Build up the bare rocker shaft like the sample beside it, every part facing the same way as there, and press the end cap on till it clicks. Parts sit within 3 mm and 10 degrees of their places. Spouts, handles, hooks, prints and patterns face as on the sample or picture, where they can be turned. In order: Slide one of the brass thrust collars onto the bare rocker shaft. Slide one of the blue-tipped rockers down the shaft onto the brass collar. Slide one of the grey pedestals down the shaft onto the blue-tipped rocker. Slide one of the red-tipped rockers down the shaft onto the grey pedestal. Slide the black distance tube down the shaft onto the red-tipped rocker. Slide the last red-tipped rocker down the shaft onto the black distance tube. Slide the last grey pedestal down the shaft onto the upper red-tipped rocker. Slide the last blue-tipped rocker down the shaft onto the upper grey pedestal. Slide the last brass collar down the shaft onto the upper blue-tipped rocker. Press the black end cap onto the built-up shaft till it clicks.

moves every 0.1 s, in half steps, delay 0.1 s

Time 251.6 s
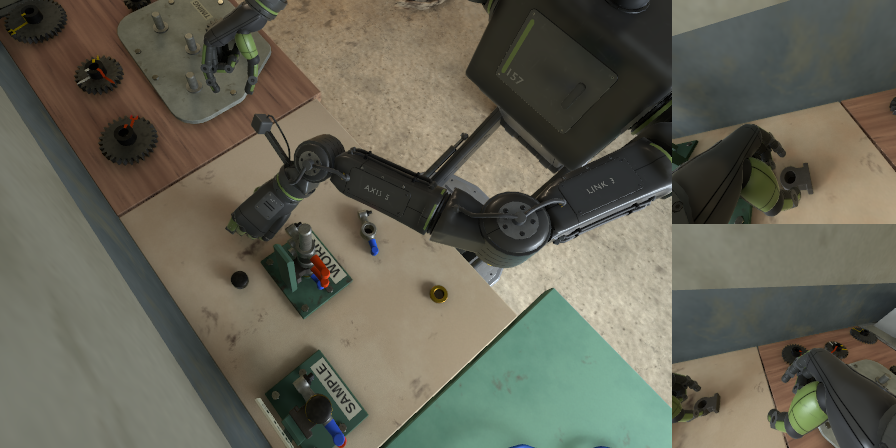C568 R460652377499586448400500501027t515518624i515576625m506543574r490541566l479539560e512619474 L466685329470592525564500577030t515485624i515422625m506457574r490460566l479461560e566633302

hold
hold
R504496499 L504496499
R505496497 L505496497
hold
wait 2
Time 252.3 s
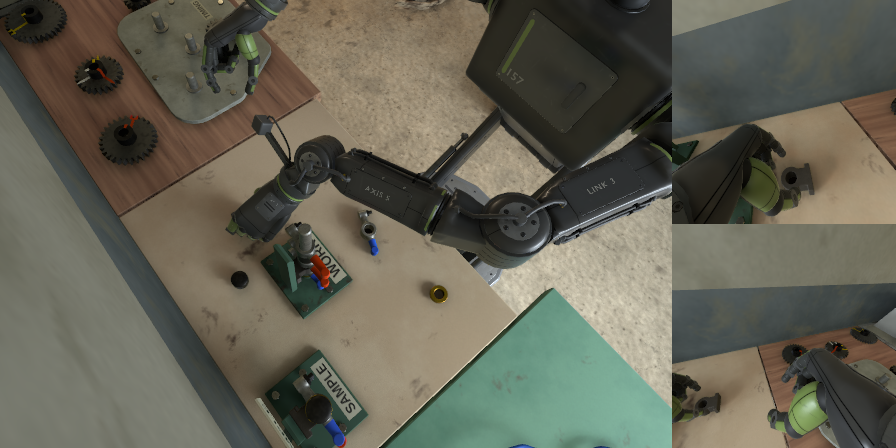C568 R460652377499586448400500501027t515518624i515576625m506543574r490541566l479539560e512619474 L466685329470592525564500577030t515485624i515422625m506457574r490460566l479461560e566633301

L502514502
L501532504
L501540504
L504534501t500495500i500505500
L504520499
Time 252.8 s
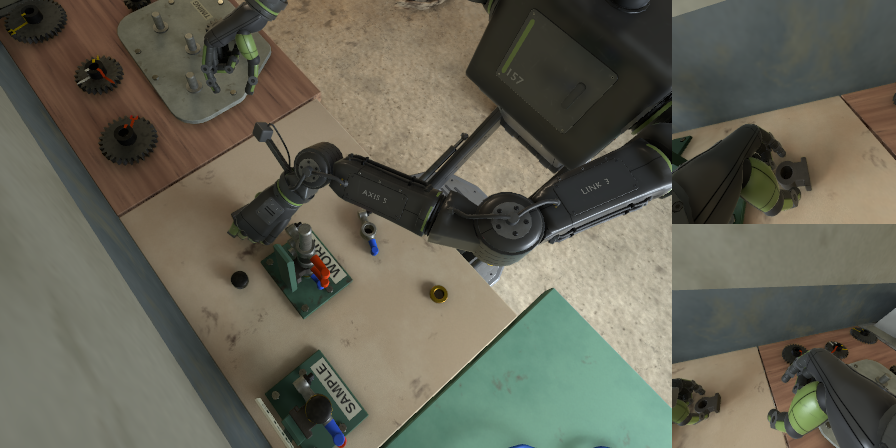C568 R460652377499586448400500501027t515518624i515576625m506543574r490541566l479539560e512619474 L466692329470592525564500577030t515485624i515422625m506457574r490460566l479461560e566636303

hold
Lt500496500i500504500
Li500504500
L502498500t500497500
Lt500497500i500504500
